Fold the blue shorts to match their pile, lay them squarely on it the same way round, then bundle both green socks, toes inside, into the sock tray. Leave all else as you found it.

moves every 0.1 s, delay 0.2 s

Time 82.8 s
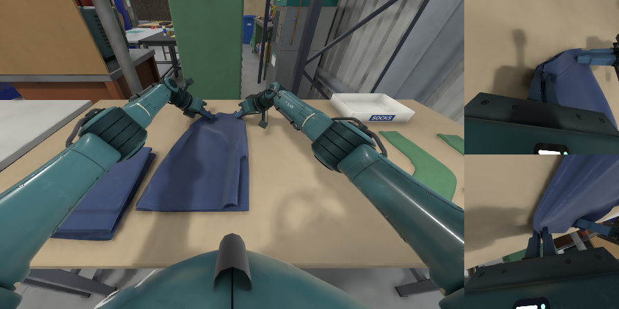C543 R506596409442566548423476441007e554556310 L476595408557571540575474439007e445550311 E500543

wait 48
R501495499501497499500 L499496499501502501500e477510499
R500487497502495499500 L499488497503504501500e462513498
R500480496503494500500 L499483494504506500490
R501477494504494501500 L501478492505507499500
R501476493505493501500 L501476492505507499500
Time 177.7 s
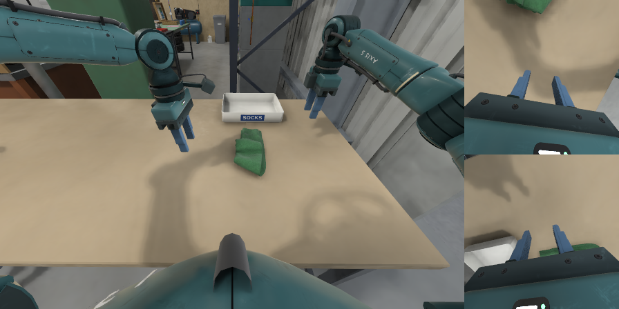C543 R566572371500600500496500400045e591537303 L469574334511599499490500400045e404508291 E500543

hold
L500500500 B500500502
B500500512
B500500527
B500500544
B500500557
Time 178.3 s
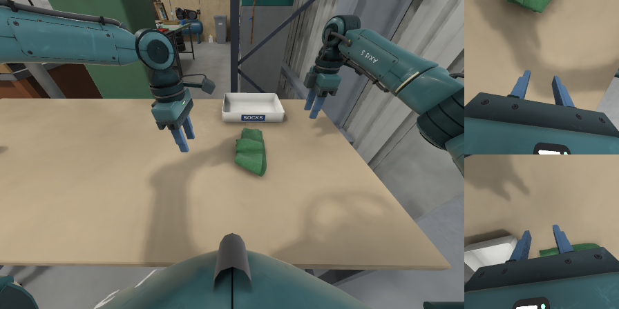C543 R566572371500600500496500400045e590537303 L469574334510599499490500400045e404508291 E500543

B500500565
B500500569
B500500566
B500500558
B500500547
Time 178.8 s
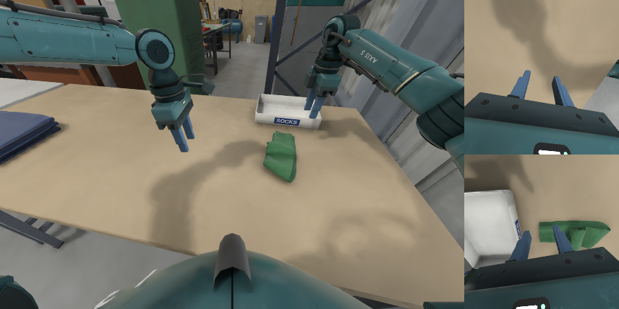C543 R565572371500600500496500400045e590537303 L470574334510599499490500400045e404508291 E500543

B500500531
B500500514
hold
hold
hold
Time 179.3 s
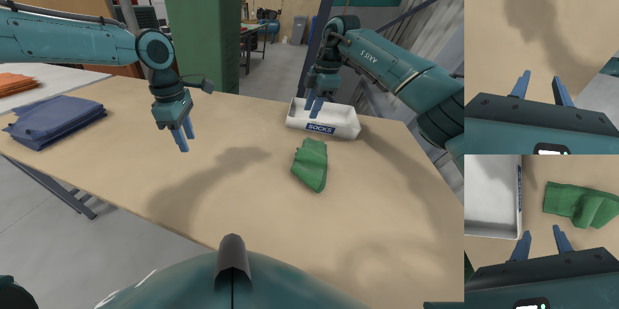C543 R566572371501600500496500400045e591537303 L470574334511599499490500400045e404508291 E500543

hold
R504504498500505500500
R508509496499510500503
R510512495499512500500
R509512495499512501500
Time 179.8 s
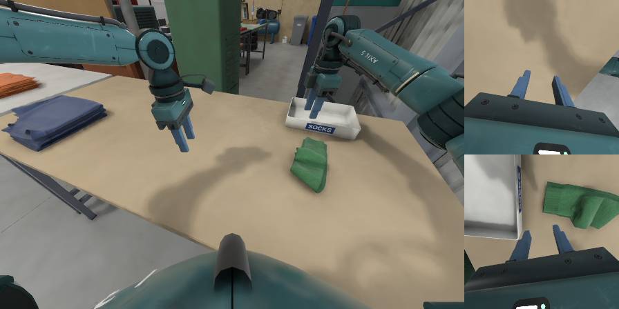C543 R566573370500600500494500400045e591537302 L470574334510599499490500400045e404508291 E500543

R509510495499511501500
R510510495499511500500
R509511495499512500500
R509512495499512500503
R509511494499511501500
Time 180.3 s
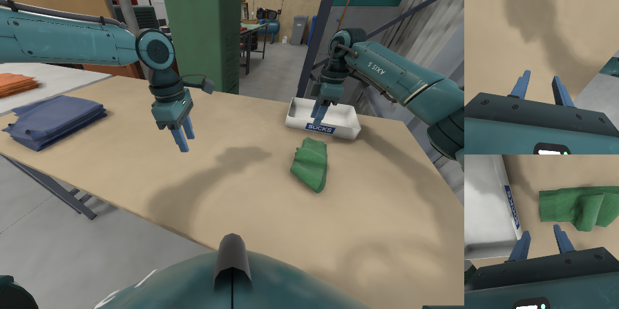C543 R571579368500600499473498404048e596541300 L470574334510599499490500400045e404508291 E500543

R509510495499511500500
R506506497500507500500
hold
hold
hold
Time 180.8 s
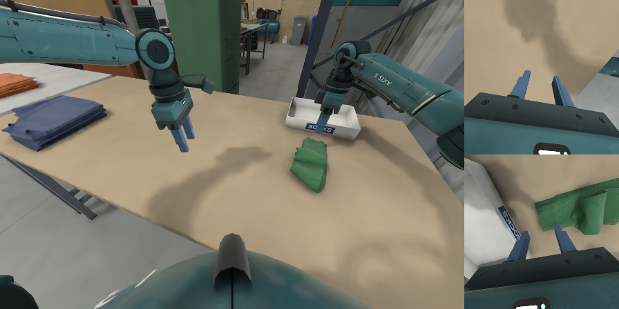C543 R575584365499600498455497411051e601544297 L470574334510599499490500400045e404508291 E500543

R500506500499499500496
R501513499499498500492
R501517499
R501515499500499500496
R501515499500498500500
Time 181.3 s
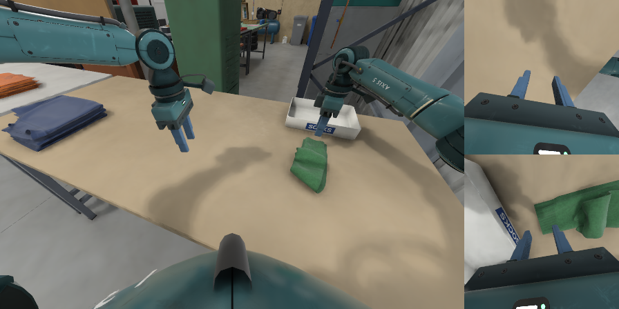C543 R576587365499600497456497410043e601545297 L470574334510599499490500400045e404508291 E500543

R501515499500498500500
R501515499
R501514499
R500512500
R500509500
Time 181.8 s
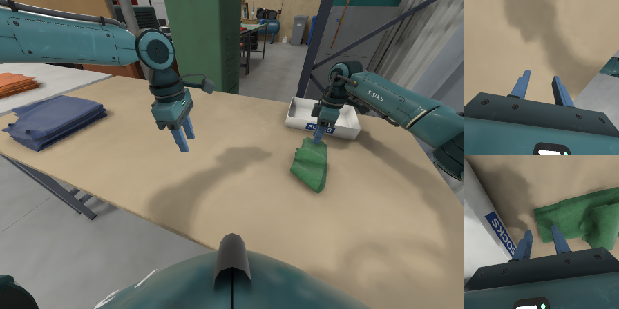C543 R576596364499600497458496409039e602549296 L470574334510599499490500400045e404508291 E500543

R500506500
R500504500
hold
R500504500500500500494
R499504499
R499504498500500500491
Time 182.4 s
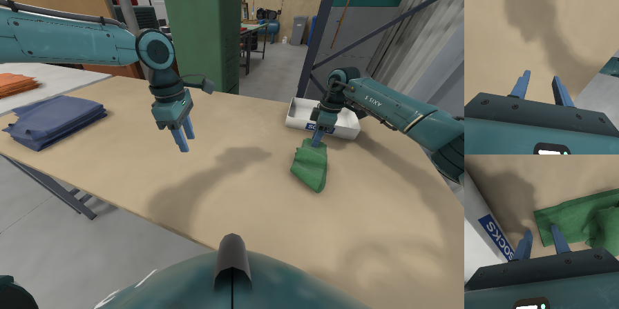C543 R576598364499600497458496409039e602551296 L470574334510599499490500400045e404508291 E500543

R499504497499500500500
R499504497499500500494
R499504496499500500500
R499504497499500500490
R499504496498500501490
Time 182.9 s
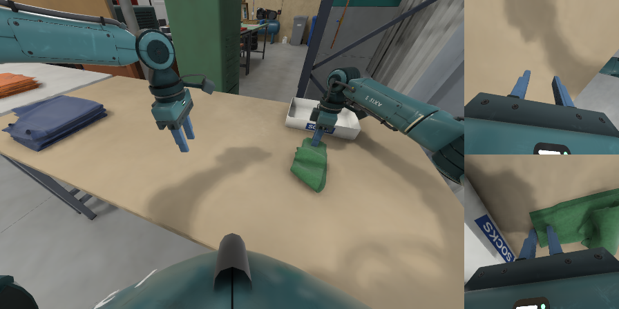C543 R576598363498600496458495409021e603551296 L470574334510599499490500400045e405508291 E500543

R499504497498500501488
R499504496
R498505496
R499504497
hold
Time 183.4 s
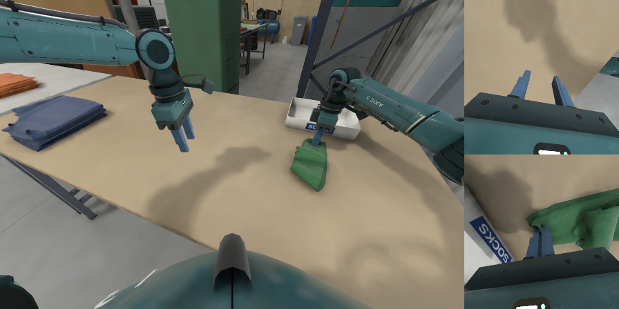C543 R575598362497600494458493409004e603551295 L470574334510599499490500400045e404508291 E500543

hold
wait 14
R499495499501500499500
R499486499502500498500
R499480498503500498500
R498478495504500498500
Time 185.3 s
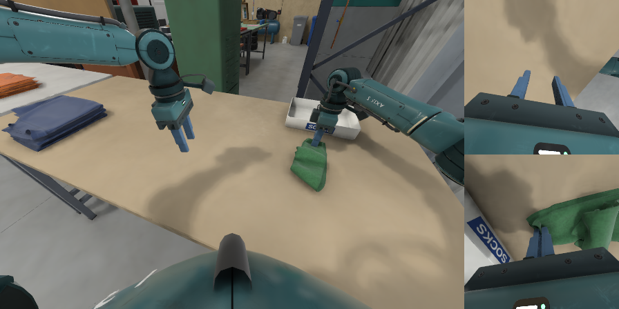C543 R574597361497600494458494409004e604551295 L470574334510599499490500400045e404508291 E500543

R497478493505500498500
R496479491504500498500
R495482490504500498500
R494483489504500498500
R495484487504500498500
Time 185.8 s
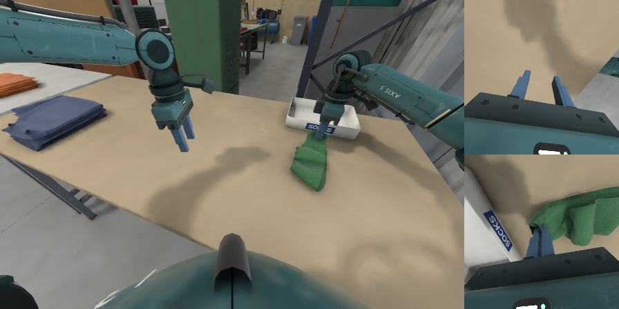C543 R573587358501600502458502409004e607547292 L470574334510599499490500400045e404508291 E500543

R494485485504500499500
R493487484504500499500
R492489484504500498500
R492491483504500498500
R492492483504500498500
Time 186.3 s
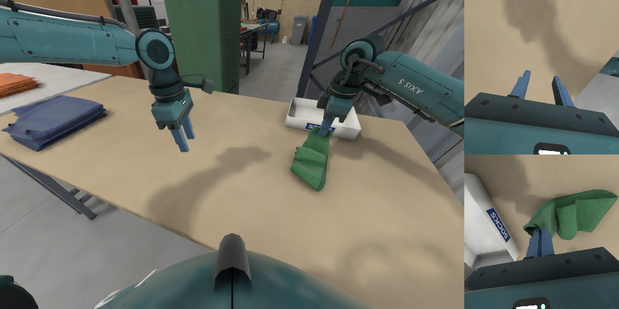C543 R570578351504599510458511410004e611544288 L470574334510599499490500400045e404508291 E500543

R493493482504500498500
R492495482504500498500
R491497482504500498500
R492498482504500498500
R492500482504500498500
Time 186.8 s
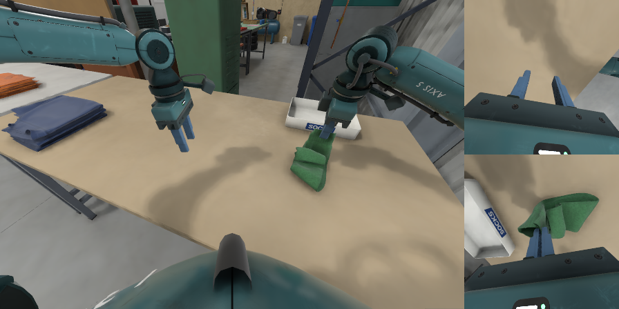C543 R565574341508598518459519411004e615543285 L470574334510599499490500400045e404508291 E500543

R492501483504500498500e504496495
R495501489e503493496
Re502497498
hold
hold
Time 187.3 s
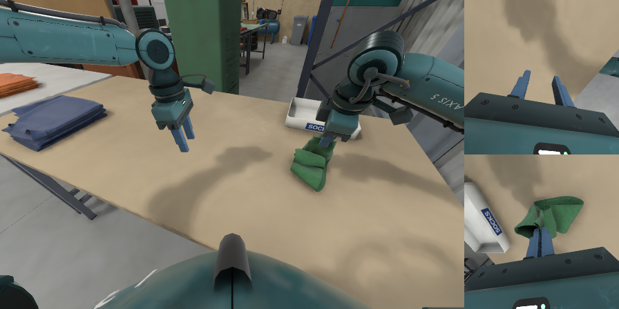C543 R561574333511596524460527413004e617542282 L470574334510599499490500400045e404508291 E500543

hold
hold
hold
R497503496502500499500
R495506491504500498500
R495507489505500498500
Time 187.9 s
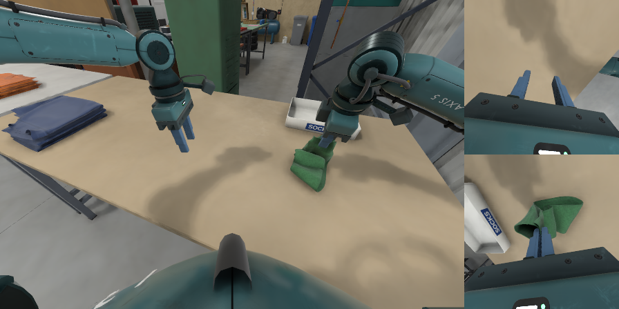C543 R561574333511596524460527412004e617542282 L470574334510599499490500400045e404508291 E500543

R495507490505500498500
R496508492505500498500
R496509492505500498500
R496510492505501498500
R496511493505501498500
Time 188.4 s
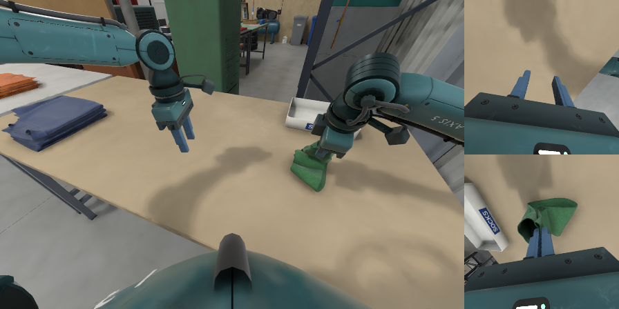C543 R559578328515593533461536415004e618543281 L470574334510599499490500400045e404508291 E500543

R496511494504500498500
R496511494504500497500
R497512495505500497500
R498513496505500498500
R498512496505500498500
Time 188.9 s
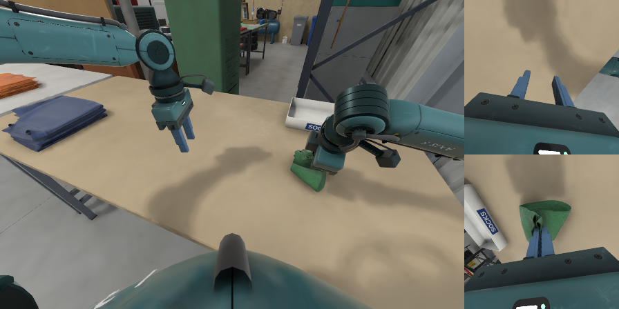C543 R556584324519589541463545419004e617546281 L470574334510599499490500400045e404508291 E500543

R498512496505500498500
R498513497505500498500
R498513498504500498500
hold
R499502499501500499500
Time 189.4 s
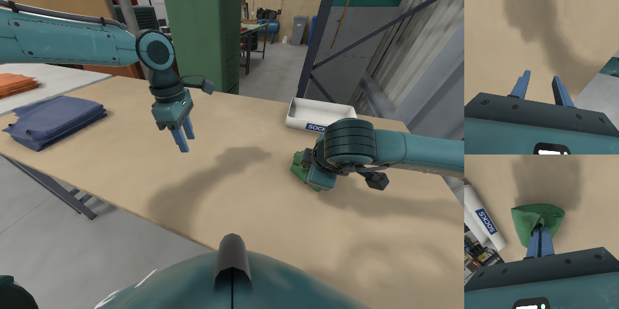C543 R555592322523584549465554424004e617550282 L470574334510599499490500400045e404508291 E500543

hold
hold
hold
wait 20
R500501500500500500510
hold
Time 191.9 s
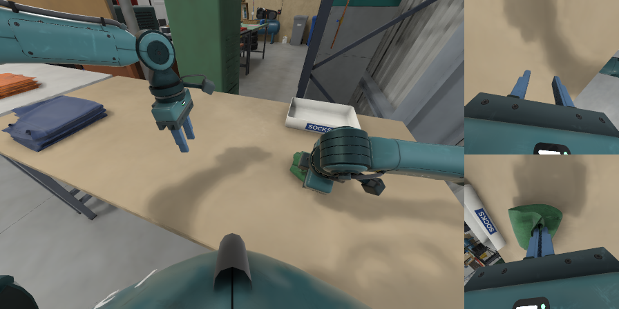C543 R555592322523584550465555424004e616551282 L470574334510599499490500400045e404508291 E500543

hold
hold
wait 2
R499496497498500501500
R497492493496500503500
R496488491494500504500
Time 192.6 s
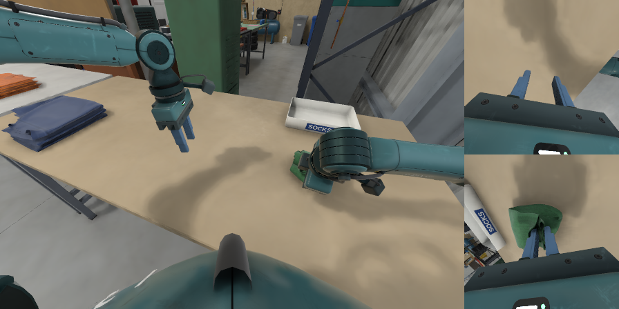C543 R555592322523584550465555424014e616551282 L470574334510599499490500400045e404508291 E500543

R495487491492500504507
R497484493490500504500
R498482496489500505515
R501482501489500505500e503487498
R503484505488500505518e502485497 Le501500500
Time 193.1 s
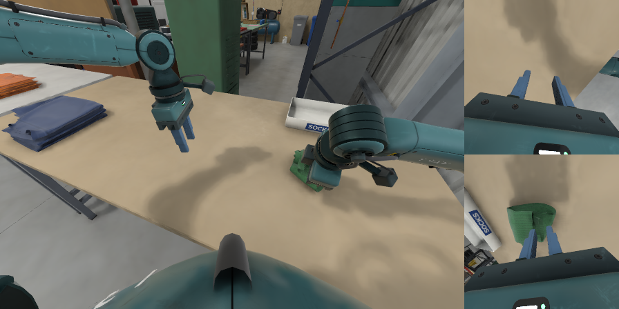C543 R553586318518590539462543418021e616548283 L470574334510599499490500400045e404508291 E500543

R504489507490500505500
R504494508492500504517
R505497509493500503500
R505498509494499503518
R505497509494499503500
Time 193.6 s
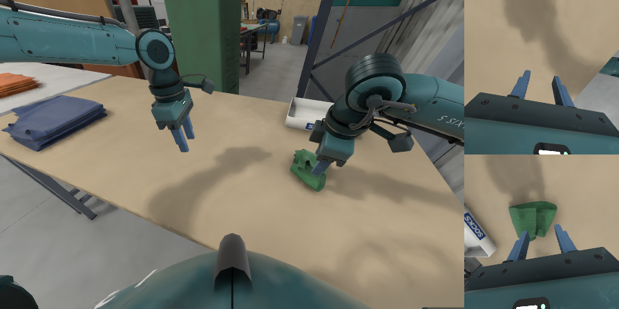C543 R555579320509597521459523412056e617542281 L470574334510599499490500400045e405508291 E500543

R505497509493500503518
R505497509493500503500
R505497508493500503518
R505497508494500503500
R504498508494500503500
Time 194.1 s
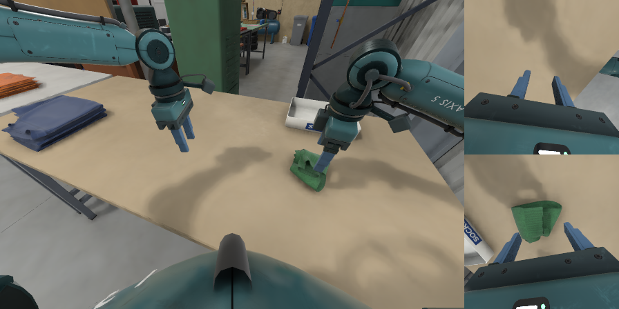C543 R557577325504600508458509410087e617542282 L470574334510599499490500400045e405508291 E500543

R503499505496500502500
R501499502
hold
R500500500
R500502499500500500492
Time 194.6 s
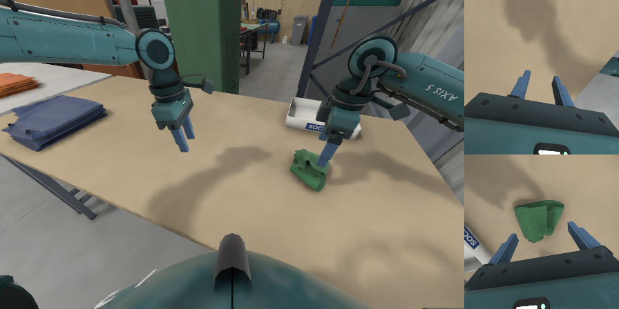C543 R559576328499600500458500409101e616543283 L470574334510599499490500400045e404508291 E500543

R498508495502500499500
R496514489504500498490
R495517487505500497500
R495518486504501497491
R495518487504501498500
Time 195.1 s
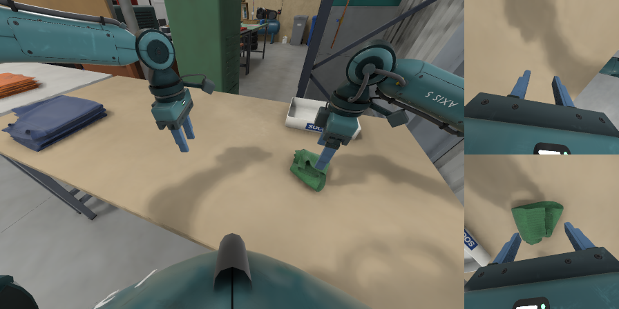C543 R558579326501600503458503409085e617544282 L470574334510599499490500400045e405508291 E500543

R496518488504500498500
R497518492
R499518497501500500500
R500518500
R500516500
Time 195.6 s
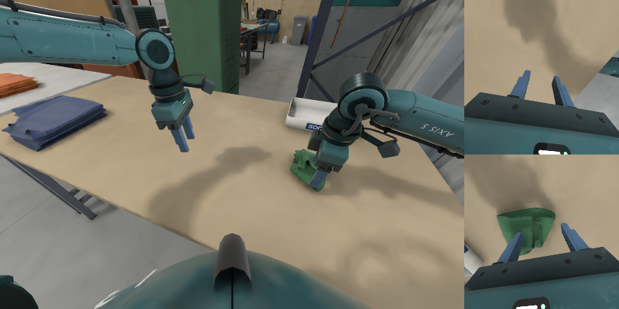C543 R556589319505599510458511410076e619547280 L470574334510599499490500400045e404508291 E500543

R500513500
R500511500
R501508500
R501507500
hold
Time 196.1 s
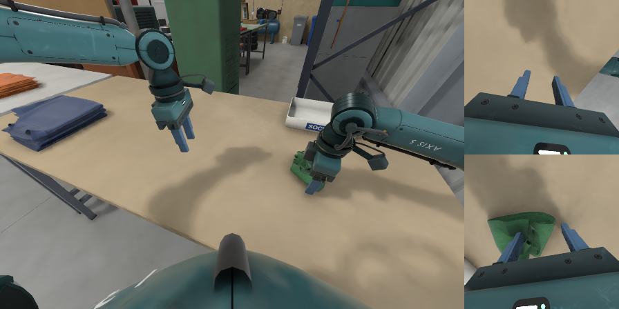C543 R556597319505599511458512410076e619550279 L470574334510599499490500400045e405508291 E500543

R500506499498500500494
R501506501498500500500
R501505502499500500490
R501505502
R501506501498500500493
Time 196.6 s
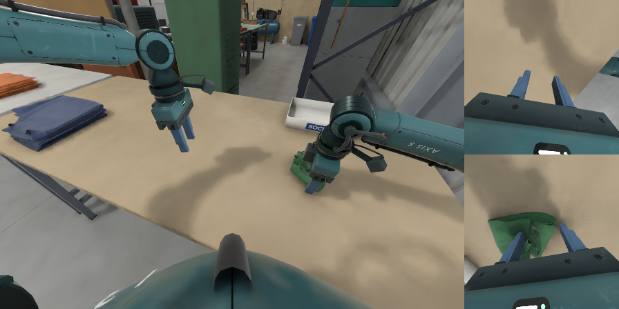C543 R556597320506599512458514410070e619550279 L470574334510599499490500400045e405508291 E500543

R502506502499500500500
R501505502499499500490
R502505502499500500490
R502506502499500500492
R502505502500500500500
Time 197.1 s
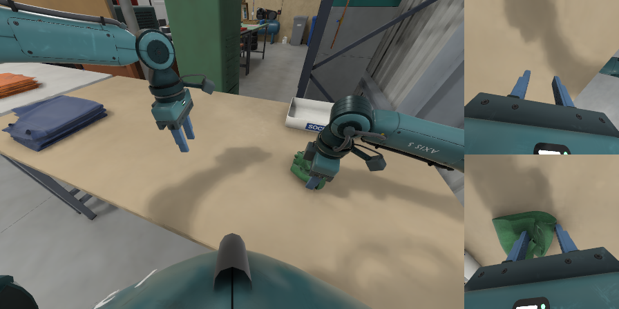C543 R557597322507599515458517411049e619550279 L470574334510599499490500400045e405508291 E500543

R501506502500500499492
R502506502500500499500
R502505502501500499493
R502505503502500499500
R501506503501500499492
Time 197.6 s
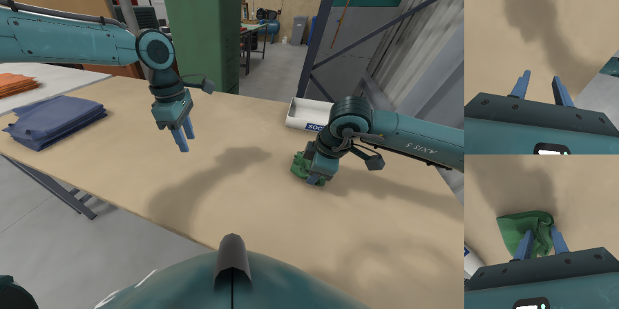C543 R558597324509598518459520411035e619550279 L470574334510599499490500400045e405508291 E500543

R502506503500500499500
R502506503499500500490e500499500
R502506504499500500490e502498499
R503506504499500500492
R503506503499500500492
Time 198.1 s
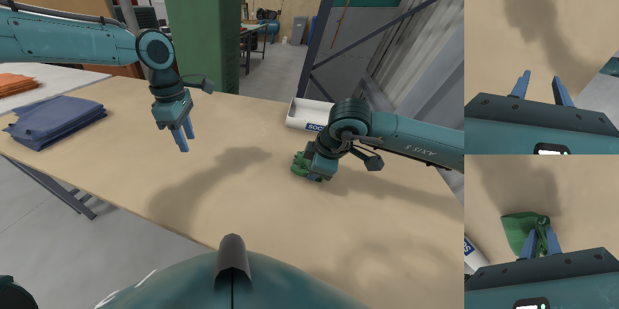C543 R559597325511597523459525412017e619550279 L470574334511599499490500400045e405508291 E500543

R502507502498500500493
R501507501498500500493
R501507500498500500494
R501507500499500501494
R501507500499500500494
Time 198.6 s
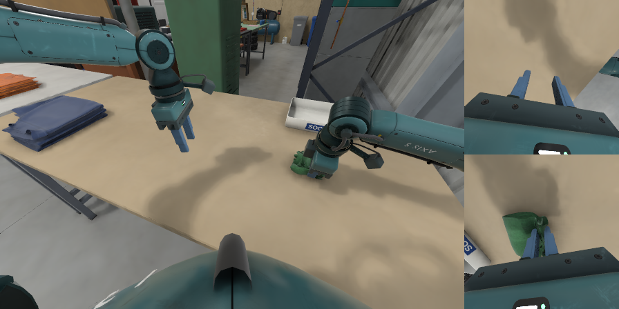C543 R559597327511597523459525412012e619549279 L470574334510599499490500400045e405508292 E500543

hold
hold
hold
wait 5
R501495502500500500500
R502482503501500499500
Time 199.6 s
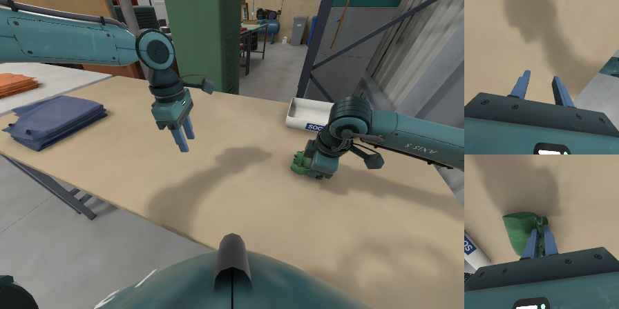C543 R559597326511597523459525412012e619549279 L470574334510599499490500400045e405508291 E500543

R503477504501500499500
R502476506
R503477507502500500500
R504477509502500499500
R506478510
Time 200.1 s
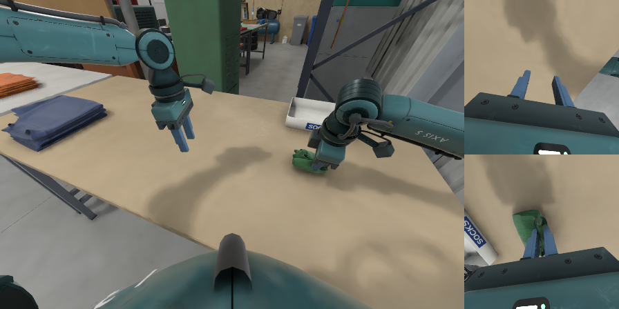C543 R560588328512596524460527412011e619546279 L470574334510599499490500400045e405508291 E500543

R506480511501500499500
R506483512502500499500
R506485512
R507487513502500499500
R507487515
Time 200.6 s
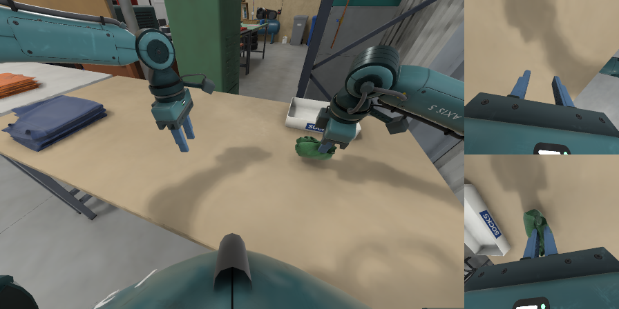C543 R563577333513596527460530413011e618542281 L470574334510599499490500400045e405508291 E500543

R508487516502500500500
R508488517502500500500
R509489518502500499500
R509489519
R510490520502500499500
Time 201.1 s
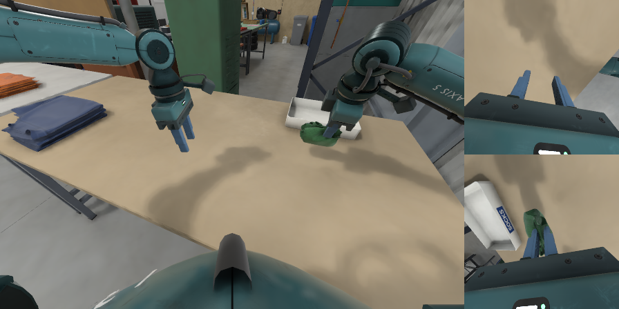C543 R567570341514595529460532414011e617540282 L470574334510599499490500400045e404508291 E500543

R510492521
R510494522502500499500
R510495521
R507497513
R503499505
